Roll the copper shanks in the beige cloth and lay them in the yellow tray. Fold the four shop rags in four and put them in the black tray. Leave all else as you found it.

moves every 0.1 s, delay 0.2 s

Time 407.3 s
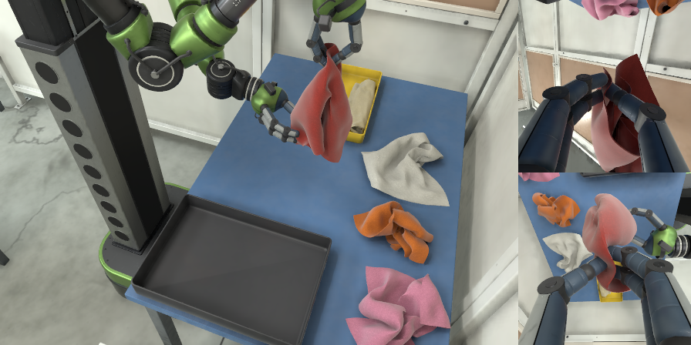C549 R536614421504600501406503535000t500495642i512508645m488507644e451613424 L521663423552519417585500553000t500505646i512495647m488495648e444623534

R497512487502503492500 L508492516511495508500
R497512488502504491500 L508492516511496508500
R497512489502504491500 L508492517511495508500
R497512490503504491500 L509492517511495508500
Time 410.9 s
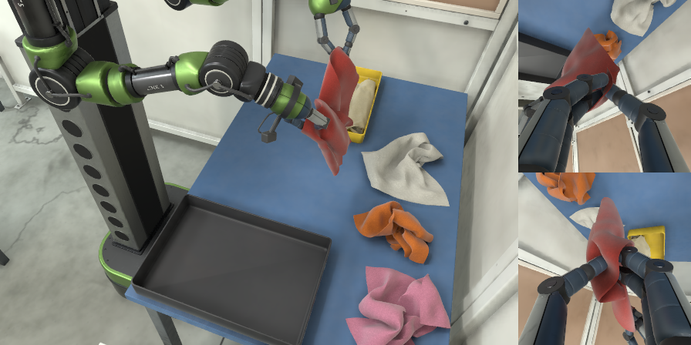C549 R529643408557576530429527565000t500495642i512508645m488507644e403624423 L547629452530582452595476520000t500505646i512496646m488495648e451624523

hold
R497501500501501500500t500513493i500488494m500489495 L499497500
R494502499503501499500t500502498i500497498m500499499 L499494499
R490504498504501498500t500485503i500512501m500514502 L499490497
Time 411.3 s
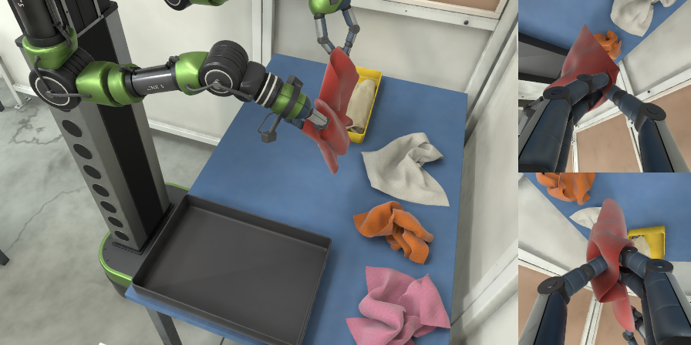C549 R529643408557576530429527565000t500495642i512508645m488507644e403624423 L547629452530582452595476520000t500505646i512496646m488495648e451624523

R486505496505501497500t500475503i500520501m500521502 L499488496
R484506496506502496500t500474503i500521502m500521502 L499486495
R484506496507502496500t500485501i500516501m500513501 L499485494
R484506496507502496500t500495500i500506500m500505500 L499485494
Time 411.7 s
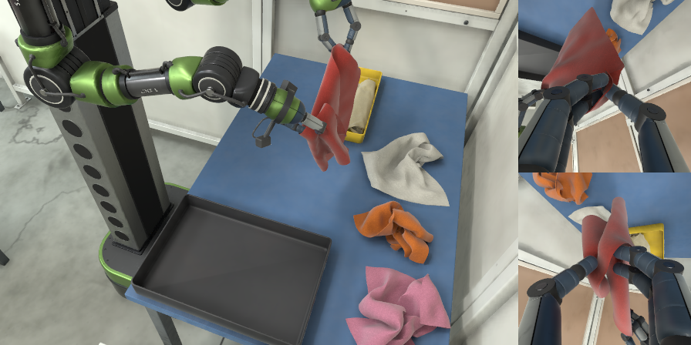C549 R527645408559574533431526567026t500478645i512521646m488521646e400623424 L547626451531582452595476520000t500505646i512496646m488495648e452624522

R484506496507502496500i500501500 L499485494
R484506496507502497500t500501500i500498500 L499485494499499500500
R484506497507502499500 L499485494
R483505497508502500500 L499485493500500499500
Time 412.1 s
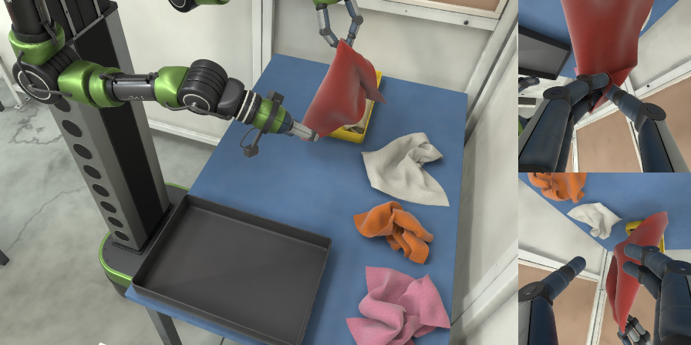C549 R522647406563568537433523571044t500469645i512531647m488529647e394623426 L547621449531582452595476520000t500505646i512496646m488495648e455623519

R483505497508502500500 L499485494
R483505497508502501500 L499485494
R484505498507502501500 L500485494500500499500
R484505498507502501500 L500485494500500498500
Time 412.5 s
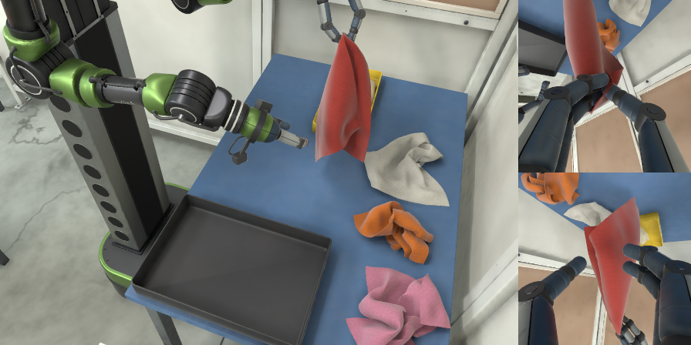C549 R517649405564564541435517574042t500470645i512529647m488529647e390622429 L547617447531582452595476520000t500505646i512496646m488495648e457623517

R483505498508502500500 L500485494
R483504497508502500500 L499485494500501498500
R483504497508502501500 L499485494
R483504498508502501500 L500486494499501498500
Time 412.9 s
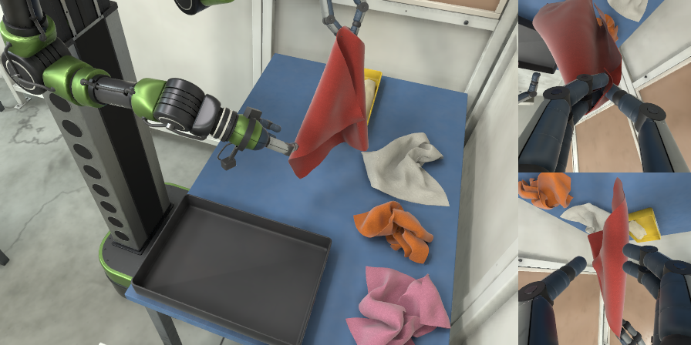C549 R512650404565561545437510577042t500470645i512529647m488529647e388621432 L547612444533581452594474520000t500505646i512496646m488495648e460623514

R484504498507502501500 L500486495
R486504498506501500500 L500488496500500498500
R489503499505501500500 L500490497
R492502500 L500493498
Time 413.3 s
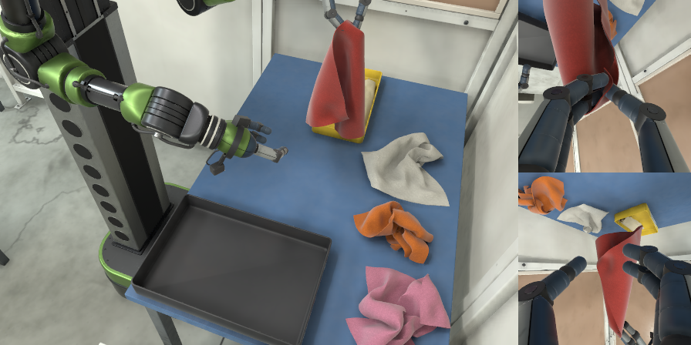C549 R506652403565558549439503579042t500470645i512529647m488529647e386620435 L548607442534580451594472519000t500505646i512496646m488495648e462622512

hold
hold
hold
hold
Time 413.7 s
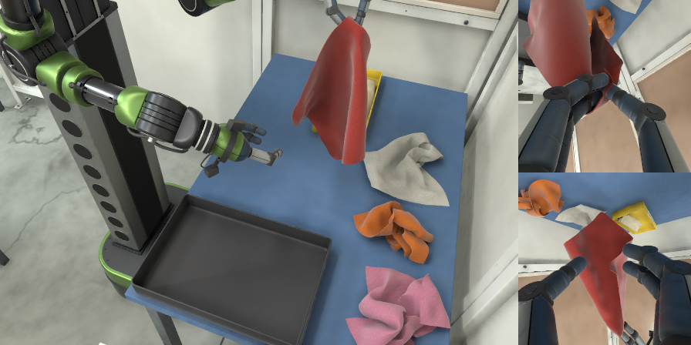C549 R504652403566556551439500579042t500470645i512529647m488529647e385620437 L548605441535580451594471519000t500505646i512496646m488495648e464621510

hold
hold
hold
hold
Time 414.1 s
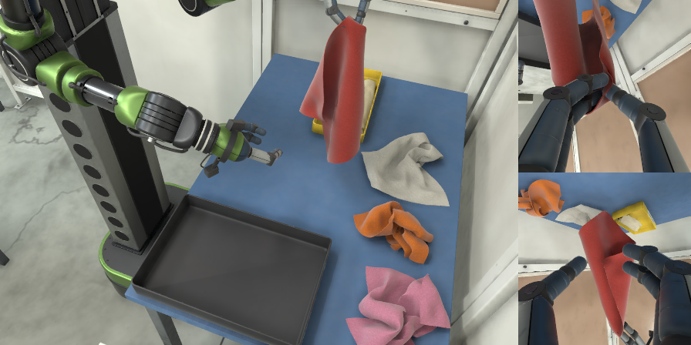C549 R504652403566556551439500579042t500470645i512529647m488529647e385620437 L548605441534580451594471519000t500505646i512496646m488495648e464621510

hold
hold
L498499501
hold
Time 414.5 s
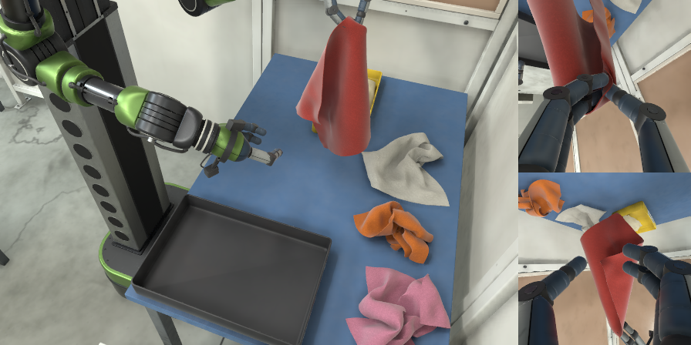C549 R504652403566556551439500579042t500470645i512529647m488529647e385620437 L548605441534580451594471519000t500505646i512496646m488495648e464621510

hold
hold
hold
hold
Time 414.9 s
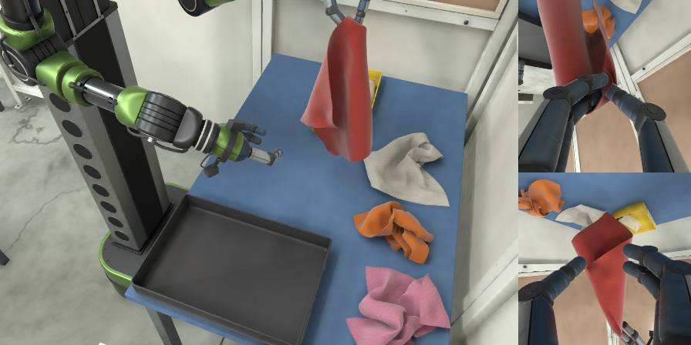C549 R504652403566556551439500579042t500470645i512529647m488529647e385620437 L548605441534580451594471519000t500505646i512496646m488495648e464621510

hold
hold
hold
hold
